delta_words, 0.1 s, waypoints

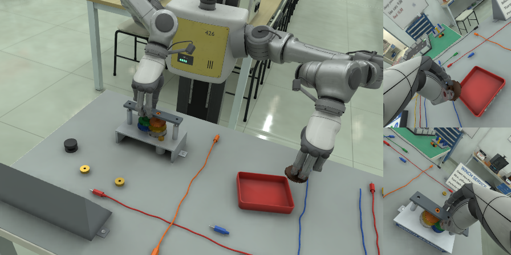R -62 523 745, 1 100 0, -34 0 -94, 23, tips 16 32 134, 25 72 135, 6 71 135, -11 47 60. L 320 519 547, 0 100 0, 36 0 93, 9, tips 16 -37 134, 26 -63 136, 7 -61 135, -11 -46 63. Camera 648, 7 61 79, 99 -11 0

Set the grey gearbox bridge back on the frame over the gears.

R left 1 down 4 close 14t497516495i499493498m500491497r500499500 L left 1 ccw 1 close 9t503494499i500504499m500503499r500501501
